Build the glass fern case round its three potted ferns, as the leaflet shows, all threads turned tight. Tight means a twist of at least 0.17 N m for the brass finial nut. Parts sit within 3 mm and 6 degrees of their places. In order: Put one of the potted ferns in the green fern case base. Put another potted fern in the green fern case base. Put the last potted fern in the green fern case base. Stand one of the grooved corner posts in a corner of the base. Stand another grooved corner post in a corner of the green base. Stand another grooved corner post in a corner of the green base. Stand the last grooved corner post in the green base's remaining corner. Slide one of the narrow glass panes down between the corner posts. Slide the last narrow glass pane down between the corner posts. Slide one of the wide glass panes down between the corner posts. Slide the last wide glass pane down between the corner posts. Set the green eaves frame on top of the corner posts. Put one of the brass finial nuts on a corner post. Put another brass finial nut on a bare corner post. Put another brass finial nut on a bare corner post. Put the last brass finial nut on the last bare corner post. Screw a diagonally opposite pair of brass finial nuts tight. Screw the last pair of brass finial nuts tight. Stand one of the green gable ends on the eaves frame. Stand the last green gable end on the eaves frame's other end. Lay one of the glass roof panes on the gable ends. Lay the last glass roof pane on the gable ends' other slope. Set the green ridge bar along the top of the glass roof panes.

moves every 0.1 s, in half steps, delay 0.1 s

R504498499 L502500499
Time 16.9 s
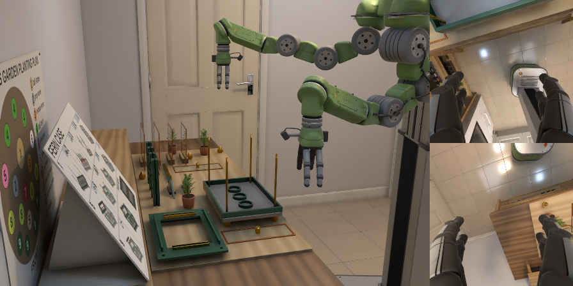C516 R510571748500600500495500400126t518426647i518574647m482574647r482426647e581525723 L571613556500600500505500600126t518574647i518426647m482426647r482574647e637572590

R504494499 L502494499
R504480499e497482500 L503480500e497482500
R504462499e497464500 L503464500e497466500
R504450499e497452500 L503452498e497454500
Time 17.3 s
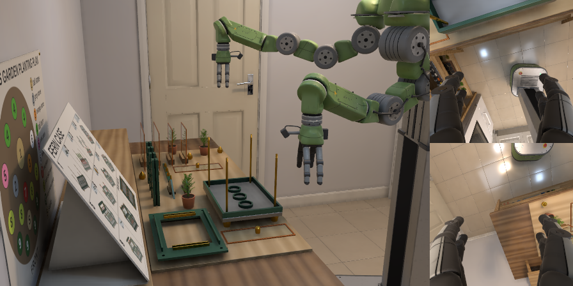C516 R510567748500600500495500400126t518426647i518574647m482574647r482426647e581521723 L571609556500600500505500600126t518574647i518426647m482426647r482574647e637568590

R504448499e497450500 L503448498e496452498
R503450498e497452500 L503452500e497454500
R503456498e497458500 L501456502e497456500
R503468498e497466500 L502468499e497464500
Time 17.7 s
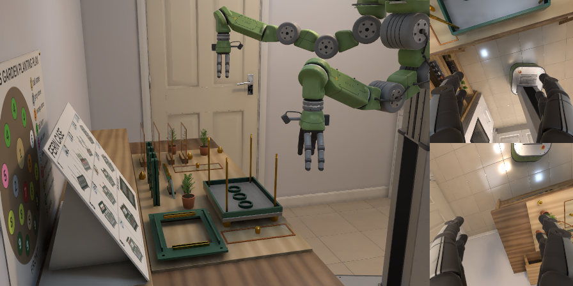C516 R510556748500600500495500400126t518426647i518574647m482574647r482426647e581510723 L571599556500600500505500600126t518574647i518426647m482426647r482574647e637557590

R504484499e500480500 L502482499e500478500
R504494499 Le498492501
hold
hold
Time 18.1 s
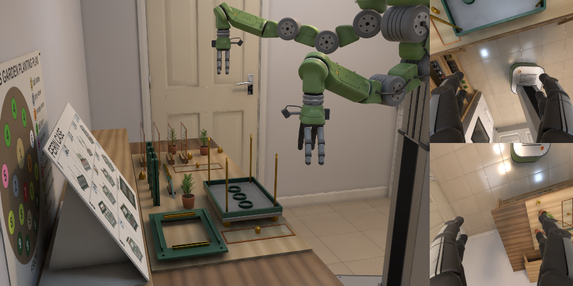C516 R510554748500600500495500400126t518426647i518574647m482574647r482426647e581508723 L571597556500600500505500600126t518574647i518426647m482426647r482574647e637555590

hold
R528500495496492508500t500502500i500499500m500499500r500501500 L494486502502524503500t500498500i500502500m500502500r500498500
R555502491490482514500t500507500i500493500m500493500r500507500 L485472503506546508500t500493500i500507500m500507500r500493500
R572504488486474522500t500512500i500488500m500488500r500512500 L485470503506554508500t500488500i500512500m500512500r500488500
R578502486482466530500t500511500i500489500m500489500r500511500 L491474504504552509500t500489500i500511500m500511500r500489500
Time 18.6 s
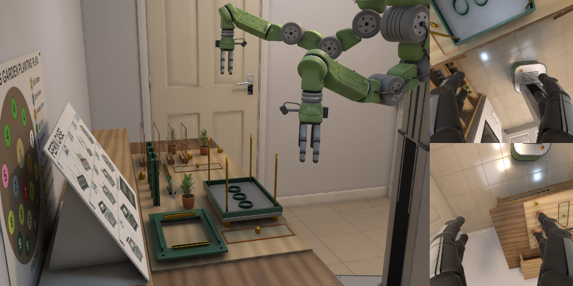C516 R516555747493600495504496400121t518431647i518569647m482569647r482431647e592518723 L568593557497600503526498596122t518569647i518431647m482431647r482569647e635553589

R583504485481460536500t500508499i500490499m500490499r500510499 L491474504504554512500t500492500i500511500m500511500r500489500
R584504487483458539500t500505500i500489500m500489500r500511500 L488476504504558512500t500494500i500511500m500511500r500489500
R583506485484458543500t500505500i500489500m500489500r500511500 L487478502504560512500t500495500i500511500m500511500r500489500
R582506484487458544500t500506500i500488500m500488500r500512500 L487478502502560513500t500495500i500511500m500511500r500489500
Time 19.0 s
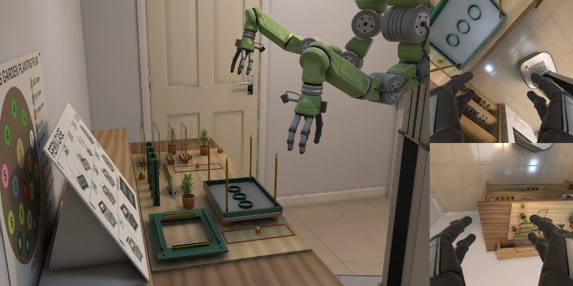C516 R533555744468592479535490407096t518442647i518554647m482554647r482446647e614535722 L565588558491599508564500577095t518557647i518446647m482446647r482554647e634553588

R577506484491464539500t500507500i500489500m500489500r500511500 L487480502500560514500t500493500i500511500m500511500r500489500
R570504485493472532500t500508500i500488500m500488500r500511500 L488480501499560516500t500492500i500511500m500511500r500489500
R555504488495480523500t500508500i500489500m500489500r500511500 L490480503499560516500t500491500i500512500m500512500r500489500
R540502491496488515500t500509500i500495500m500495500r500505500 L490482503499560516500t500491500i500505500m500505500r500495500
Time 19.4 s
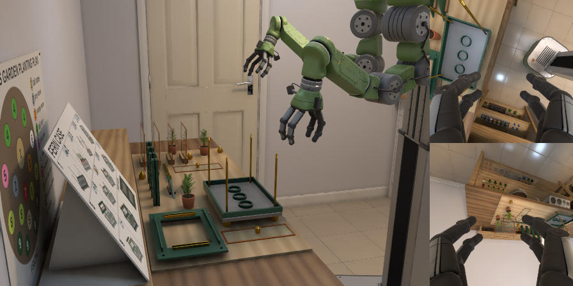C516 R548556740451580464557499418072t518452647i518540647m482540647r482459647e630546719 L562583559485598513591508540073t518548647i518459647m482459647r482541647e632553586

R524502495497494507500t500509500i500496500m500495500r500505500 L490482503498558518500t500491500i500505500m500505500r500495500
Rt500510500e501516502 L491482501497558520500t500491500
Rt500504500i500491499m500491499r500509499 L491480501495558521500t500497500i500508499m500508499r500492499
Rt500514497i500476494m500477494r500523494 L491480501495558521500t500487497i500523494m500523494r500477494
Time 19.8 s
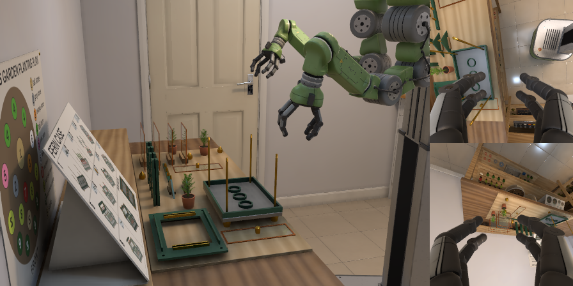C516 R552557740449577461560501420055t518463647i518535647m482534647r482465647e632548718 L559580559479596519598522496056t518537647i518465647m482465647r482535647e631554584

Rt500502500i500497500m500498500r500502500 L491482501493558522500t500497499i500502499m500502499r500497499e495496493
R504498499i500508501m500508501r500492501 L491482501492558523500i500493501m500493501r500507501e497494495
Re498506501 L492482503492558523500e497496495
L492482503490556524500t500502501e497496495
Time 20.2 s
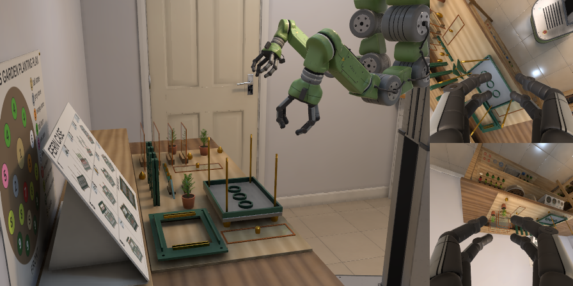C516 R552557740449577461561500420047t518467647i518530646m482530646r482470646e632548718 L556576560473593525582536454047t518533646i518470646m482470646r482530646e630553583

L491480501490556524500e495500493
L490480503489556525500e494500492
L490482503487554526500
L491480504488554528500
